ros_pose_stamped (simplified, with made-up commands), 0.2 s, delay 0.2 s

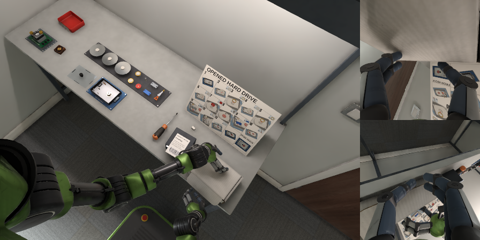R 391 -31 885, 54 52 -67, -30 86 42, 14, tips 0 -16 146, 12 15 146, -12 15 147. L 592 -50 932, 31 -62 -72, 69 67 -28, 74, tips 0 46 146, 12 -44 147, -12 -45 146. Base. Camera 205 -35 2034, 35 23 -91, 62 -78 5
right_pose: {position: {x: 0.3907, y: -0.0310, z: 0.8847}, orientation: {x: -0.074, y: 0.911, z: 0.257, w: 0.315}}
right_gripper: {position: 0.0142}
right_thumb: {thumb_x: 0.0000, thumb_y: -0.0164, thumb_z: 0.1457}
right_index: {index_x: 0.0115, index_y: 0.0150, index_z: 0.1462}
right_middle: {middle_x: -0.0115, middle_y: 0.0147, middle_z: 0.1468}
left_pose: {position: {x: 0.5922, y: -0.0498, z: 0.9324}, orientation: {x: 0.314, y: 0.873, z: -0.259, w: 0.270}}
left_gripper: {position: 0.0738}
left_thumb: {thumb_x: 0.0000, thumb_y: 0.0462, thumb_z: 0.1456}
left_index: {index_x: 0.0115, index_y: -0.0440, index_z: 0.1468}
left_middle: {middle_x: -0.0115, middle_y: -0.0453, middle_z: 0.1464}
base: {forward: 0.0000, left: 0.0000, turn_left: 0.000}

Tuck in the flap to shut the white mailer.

right_pose: {position: {x: 0.4045, y: -0.0322, z: 0.8811}, orientation: {x: -0.074, y: 0.911, z: 0.257, w: 0.314}}
right_thumb: {thumb_x: 0.0000, thumb_y: -0.0161, thumb_z: 0.1453}
right_index: {index_x: 0.0115, index_y: 0.0153, index_z: 0.1463}
right_middle: {middle_x: -0.0115, middle_y: 0.0147, middle_z: 0.1467}
left_pose: {position: {x: 0.5913, y: -0.0476, z: 0.9268}, orientation: {x: 0.316, y: 0.875, z: -0.250, w: 0.269}}
left_gripper: {position: 0.0588}
left_thumb: {thumb_x: 0.0000, thumb_y: 0.0461, thumb_z: 0.1456}
left_index: {index_x: 0.0115, index_y: -0.0315, index_z: 0.1459}
left_middle: {middle_x: -0.0115, middle_y: -0.0457, middle_z: 0.1464}
base: {forward: -0.0001, left: -0.0001, turn_left: 0.000}
